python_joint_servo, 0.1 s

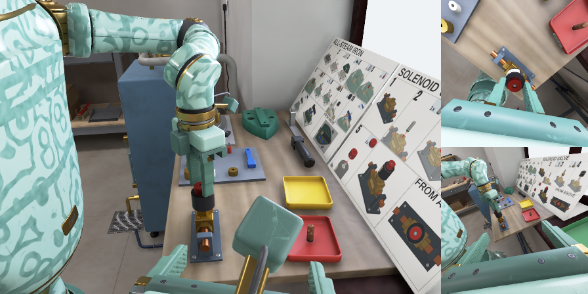R joints 17 55 2 111 -87 87 -82, 435 -249 236, 17 92 -36, 98 -20 -4, 110. L joints 89 28 -91 120 114 -108 -22, 376 72 122, -1 -1 -100, 53 -85 0, 37. Torso joints 297. Camera 421 -467 465, -1 90 -45, 100 -1 -5
right.servo_j([0.300, 0.966, 0.028, 1.946, -1.512, 1.525, -1.430])
right.gripper.move(0.110)
left.servo_j([1.547, 0.489, -1.591, 2.096, 1.990, -1.883, -0.376])
left.gripper.move(0.037)
torso.move(0.297)

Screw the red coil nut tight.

left.servo_j([1.619, 0.478, -1.665, 2.087, 1.989, -1.800, 0.101])
